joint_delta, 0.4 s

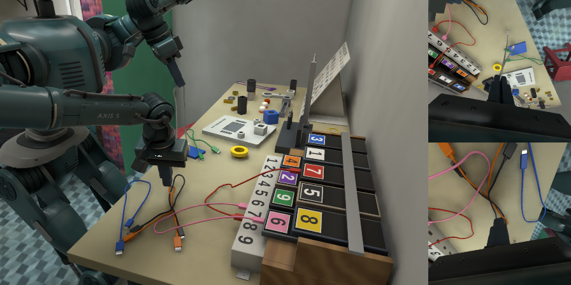R joints 100 45 -111 108 103 -63 137, 425 -139 74, -5 25 -97, -98 -18 0, 0. L joints 125 15 -98 109 -75 96 -50, 386 43 270, 30 25 -92, -64 76 0, 3. Torso joints 348. Base. Camera 735 -716 503, -28 85 -45, 95 32 1

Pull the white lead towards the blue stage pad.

R501500500501500499501501 L493443500345482527398497 B500500500
